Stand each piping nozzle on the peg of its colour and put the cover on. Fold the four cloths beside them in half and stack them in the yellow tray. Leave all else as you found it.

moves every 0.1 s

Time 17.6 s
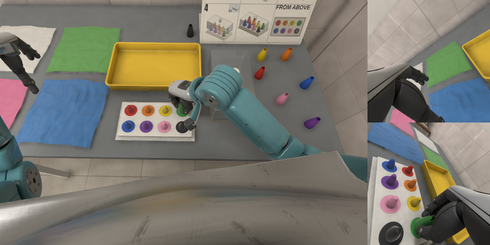C566 R493620318500600500431500573019t515527624i521560626m504562625e566601267 L398588326500600500533500406096t515512623i521394624m504394625e406593255 E491566

R500505500500499501500
R500505500
R501505500
R500505500
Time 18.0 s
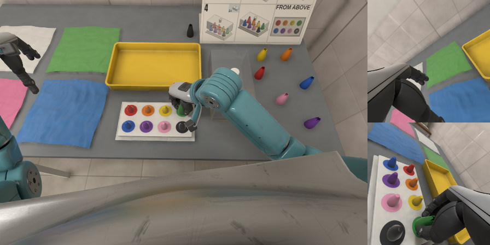C566 R493621318499600500430499572019t515527624i521560626m504562625e567601266 L398588326500600500533500406096t515512623i521394624m504394625e406593256 E491566

R500500500
hold
hold
hold
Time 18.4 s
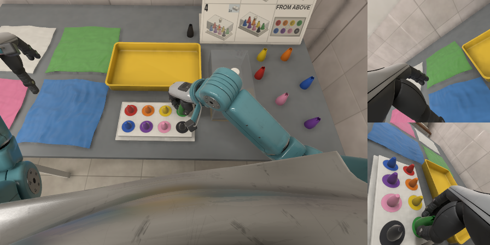C566 R493621318499600500430499572019t515527624i521560626m504562625e567601266 L398588326500600500533500406096t515512623i521394624m504394625e406593255 E491566

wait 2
Rt501509498i500494498m500497499
Rt500503499i500498499m500499499
Rt500499500i500501500m500501500
Rt500499500i500501500
R501500500t500499500i500502500m500502500
Rt500498500i500503500m500503500
Rt500495500i500506500m500506500
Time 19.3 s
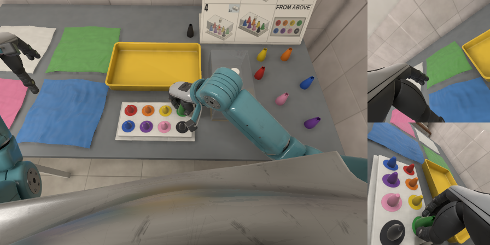C566 R493621318500600500431500572023t515525624i521562626m504564625e567601266 L398588326500600500533500406096t515512623i521394624m504394625e406593255 E491566

Rt500490500i500514500m500511500
Rt500490500i500514500m500512500
Rt500495500
hold
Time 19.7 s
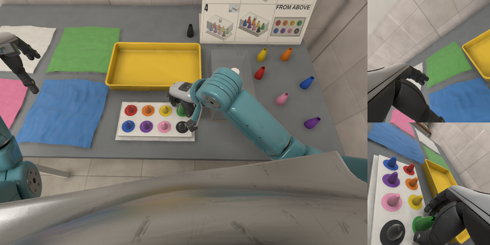C566 R493621318500600500431500572046t515515624i521576626m504577625e567601266 L398588326500600500533500406096t515512623i521394624m504394625e406593255 E491566

hold
hold
hold
R500490500t500499500i500502500m500501500
R500477500t500498500m500502500
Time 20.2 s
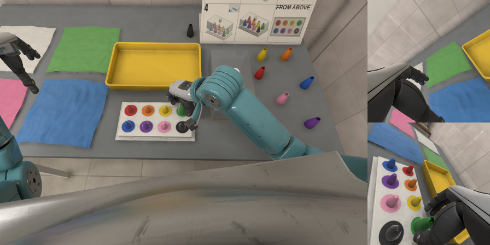C566 R493618318499600500431499572048t515515624i521578626m504578625e567601267 L398588326500600500533500406096t515512623i521394624m504394625e406593255 E491566

R502466502
R506461507499501500500t500499500
R516467516499504499500
R526477525500507499500
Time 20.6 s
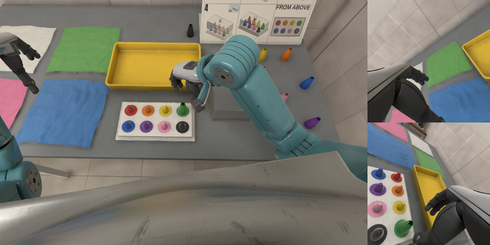C566 R498604323500600500433500575051t515514624i521579626m504580625e564598275 L398588326500600500533500406096t515512623i521394624m504394625e406593255 E491566

R531483531500509500500
R532486532500509500500
R534489531500508499500
R535491530500507499500
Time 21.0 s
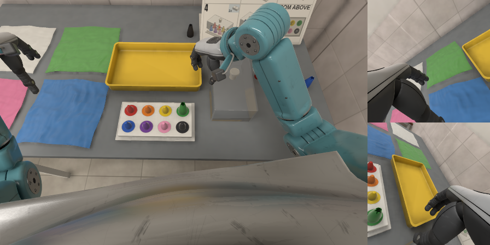C566 R510599335500600500442500581051t515514624i521579626m504580625e569595280 L398588326500600500533500406096t515512623i521394624m504394625e406593255 E491566

R536494529500508500500
R537497528500509500500
R538500528500509500500
R538501528500508500500
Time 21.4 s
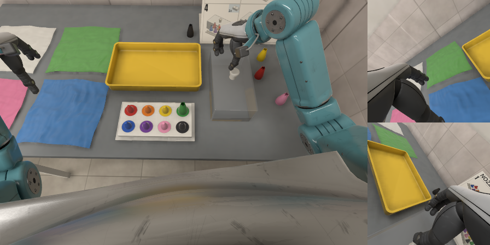C566 R526597347500600499452501588051t515514624i521579626m504580625e576591283 L398588326500600500533500406096t515512623i521394624m504394625e406593255 E491566

R539501527500508499500
R538500527501508499500
R538500527501508500500
R538500527501508500500
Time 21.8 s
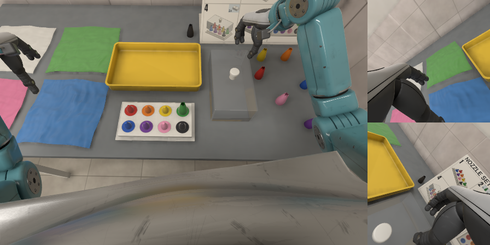C566 R544598360500600499464501593051t515514624i521579626m504580625e582588284 L398588326500600500533500406096t515512623i521394624m504394625e406593255 E491566

R538501527500508500500
R538502527500508500500
R537506528500509500500
R535512528501509499500
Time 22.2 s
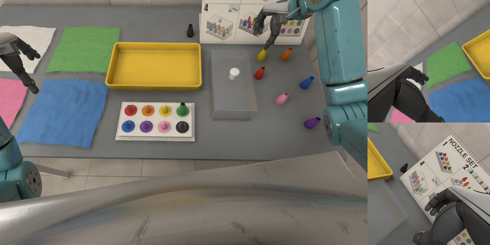C566 R560600372499600499476501597051t515514624i521579626m504580625e586583288 L398588326500600500533500406096t515512623i521394624m504394625e406593255 E491566

R531519527501508499500
R527527525500507499500
R519535519500505500500
R511541512501503500500
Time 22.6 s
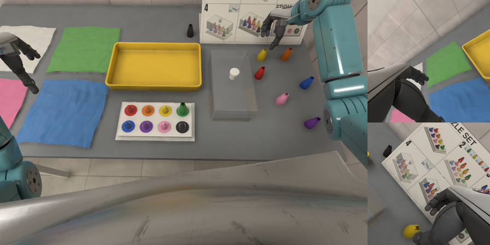C566 R570612381499600499485501599051t515514624i521579626m504580625e585582290 L398588326500600500533500406096t515512623i521394624m504394625e406593255 E491566

R505541505
R501536501
R499528500
R499520499
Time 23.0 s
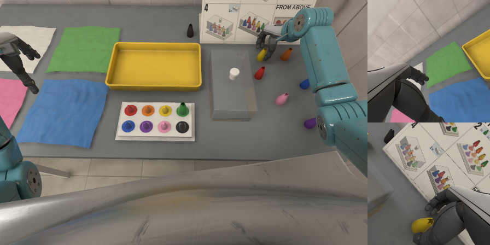C566 R571626382500600499486501599051t515514624i521579626m504580625e583584288 L398588326500600500533500406096t515512623i521394624m504394625e406593255 E491566

R500510499
R500503500
hold
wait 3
Rt500505500i500495500m500495500
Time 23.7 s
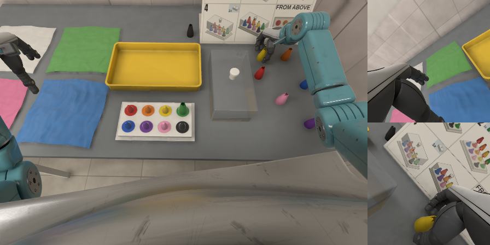C566 R571628382500600500486500599051t515514624i521579626m504580625e582585288 L398588326500600500533500406096t515512623i521394624m504394625e406593255 E491566

hold
Rt500505500i500494500m500495500
Rt500504500i500494500m500495500
Rt500504500i500494500m500495500
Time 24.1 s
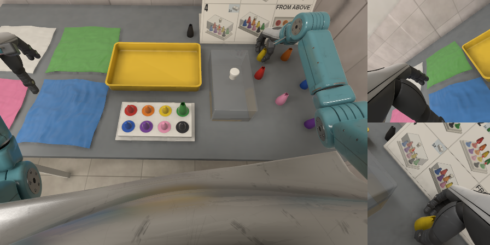C566 R571627382500600500486500599038t515520624i521572626m504573625e582585288 L398588326500600500533500406096t515512623i521394624m504394625e406593255 E491566

Rt500504500i500493500m500495500
Rt500504500i500493500m500495500
Rt500504500i500493500m500495500
Rt500504500i500493500m500495500
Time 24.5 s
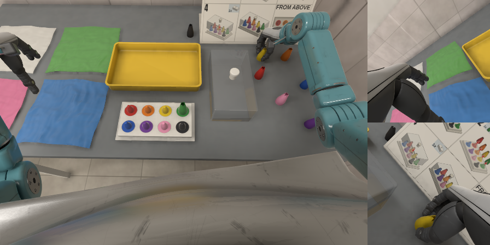C566 R571627382500600500486500599026t515524624i521564626m504567625e582585288 L398588326500600500533500406096t515512623i521394624m504394625e406593255 E491566

Rt500505500i500493500m500495500
Rt500502500m500495500
Rt500500499i500499499m500495500
Rt500503499i499495498m500499499
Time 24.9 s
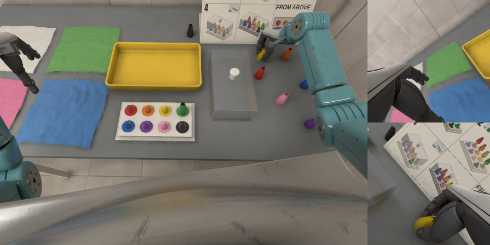C566 R571627382500600500486500599023t515524625i522560626m504562626e582585288 L398588326500600500533500406096t515512623i521394624m504394625e406593255 E491566

Rt501509498i499494498
Rt501513498i499492498m500499499
Rt501514497i500491498m500497499
hold
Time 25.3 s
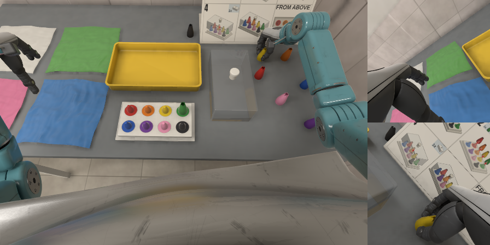C566 R571627382500600500486500599020t515526624i521560626m504563625e582585288 L398588326500600500533500406096t515512623i521394624m504394625e406593256 E491566

hold
Ri499491497
hold
hold
R500501500
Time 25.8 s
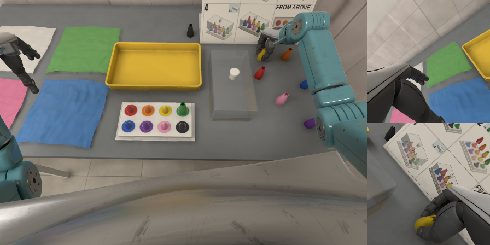C566 R571627382500600500486500599020t515526624i522559626m504563625e582585288 L398588326500600500533500406096t515512623i521394624m504394625e406593255 E491566

hold
hold
R500490500
R500478500
R499465500
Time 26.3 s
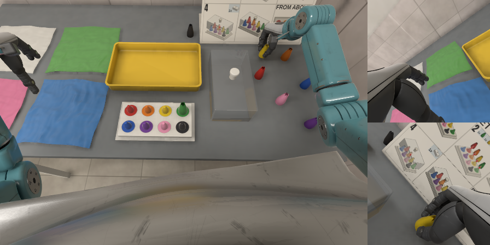C566 R571621382500600500486500599020t515526624i522559626m504563625e583584288 L398588326500600500533500406096t515512623i521394624m504394625e406593255 E491566

R497458498
R490457492500498500500
R482461486500496500500
R475469480500494500500
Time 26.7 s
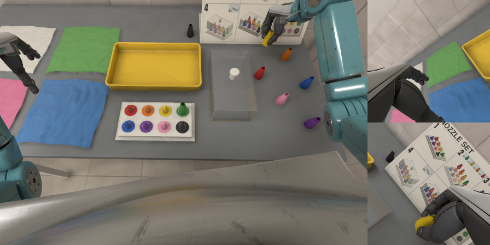C566 R566604378500600500482500598020t514526624i522559626m504563625e585582289 L398588326500600500533500406096t515512623i521394624m504394625e406593255 E491566

R470475476500493500500
R466482474499492500500e493507496
R463488474499491500500
R462494474499491500500
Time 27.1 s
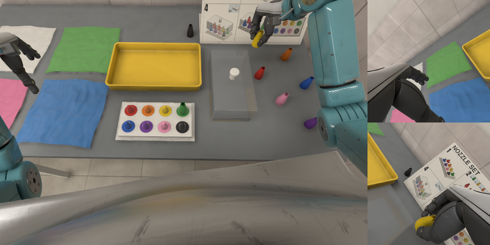C566 R551597367501600500470500595020t515526624i522559626m504563625e583585287 L398588326500600500533500406096t515512623i521394624m504394625e406593255 E491566

R461498474500491500500
R461500474500491500500
R461501474499491501500
R461500474499491501500
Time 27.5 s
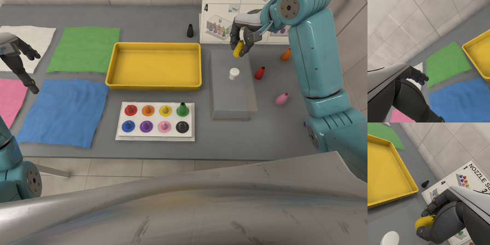C566 R534597356500600500458500591020t514526624i522559626m504563625e579588285 L398588326500600500533500406096t515512623i521394624m504394625e406593255 E491566

R461500474500491500500
R461500474500491500500t503512498
R461500474499491500500
R461500474499491501500
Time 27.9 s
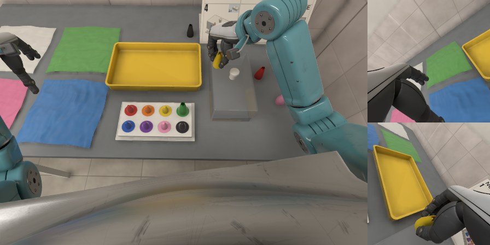C566 R520597346501600500448500585020t515526625i522559626m504562625e573591284 L398588326500600500533500406096t515512623i521394624m504394625e406593255 E491566

R461501474500491501500
R461502474500493500500
R461503474500494500500
R461504475500495500500e482503500
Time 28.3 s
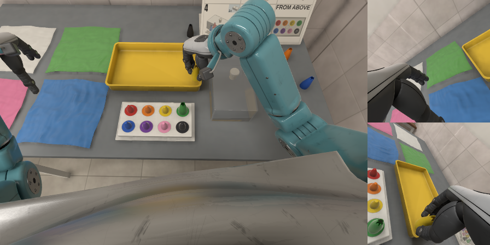C566 R501598333501600500438500578020t516526625i522559626m504562625e564594283 L398588326500600500533500406096t515512623i521394624m504394625e406593255 E491566

R461505475499495501500e487499505
R461505475499495501500t501512497e490495509
R462507475500495500500e490494511
R465514477500496500500e493494509
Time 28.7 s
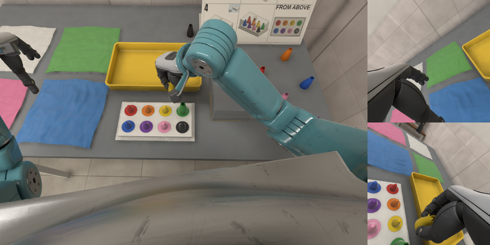C566 R484601322501600500433500574020t515526625i522559626m504562625e559592287 L398588326500600500533500406096t515512623i521394624m504394625e406593255 E491566

R471522482500497501500e495499502
R483529489e501504493
R494532495
R499528500
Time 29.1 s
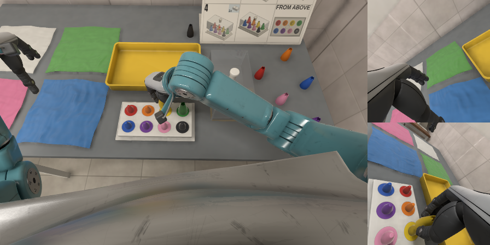C566 R478613318500600500431500573020t515526625i522559626m504562625e559593285 L398588326500600500533500406096t515512623i521394624m504394625e406593255 E491566

R500520500
R500510500
hold
hold
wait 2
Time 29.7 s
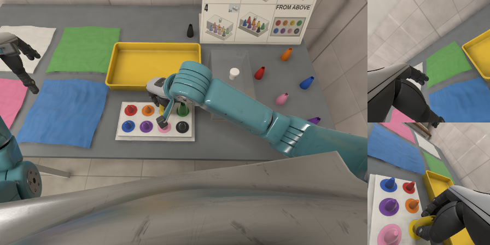C566 R478617318500600500431500573020t515526625i522559626m504562625e561595283 L398588326500600500533500406096t515512623i521394624m504394625e406593255 E491566

hold
R501499500
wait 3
R499501501
R499503501t500512497
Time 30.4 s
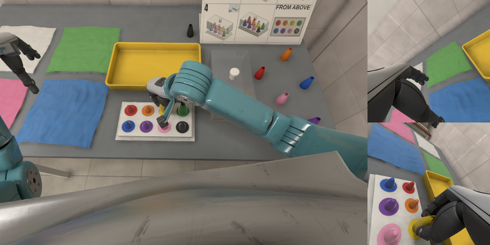C566 R478617318500600500431500573020t515526625i522559626m504562625e561595283 L398588326500600500533500406096t515512623i521394624m504394625e406593255 E491566

R500505500500499499500
R500506500
R500506500500500500500
R500506500
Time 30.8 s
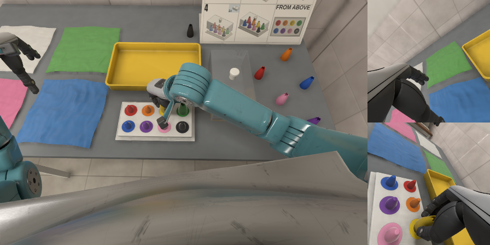C566 R478619319500600500431500572020t514526625i522559626m504562625e561595282 L398588326500600500533500406096t515512623i521394624m504394625e406593255 E491566

R500506500
R500506500
R500506500
R500505500
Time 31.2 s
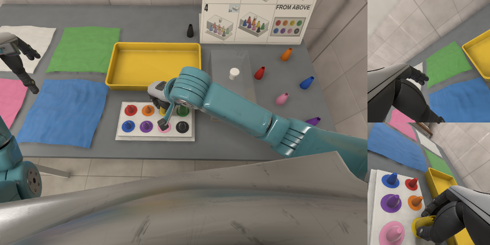C566 R478621319500600500431500572020t514526625i522559626m504562625e561595281 L398588326500600500533500406096t515512623i521394624m504394625e406593255 E491566

hold
R500501500
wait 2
Rt501508498i499495498m500499499
Rt500501500i500499500m500499500
Rt500499500i500501500m500501500
Rt500499500i500501500m500502500
Rt500498500i500502500m500502500
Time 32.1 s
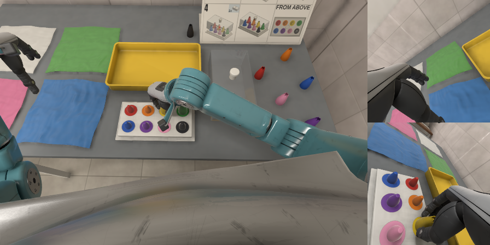C566 R478622319500600500431500572024t514524625i521561626m504564625e561595281 L398588326500600500533500406096t515512623i521394624m504394625e406593255 E491566

Rt500497500i500503500m500503500
Rt501493500i500510499m500507500
Rt501490500i500516499m500512500
Rt501493500m500511500
Rt501498500
